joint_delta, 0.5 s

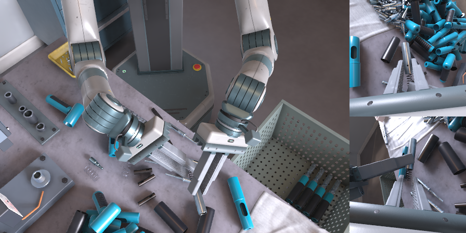R joints 44 -3 -16 79 -134 84 27, 758 66 112, 29 71 -65, 12 -70 -71, 21. L joints 45 12 -23 86 -143 80 47, 809 86 113, 55 -42 -73, 14 -81 57, 21. Torso joints 667. Camera 1060 23 864, -52 2 -85, 6 100 -1

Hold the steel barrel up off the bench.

R480506497539500512515500 L500500500500500500500492
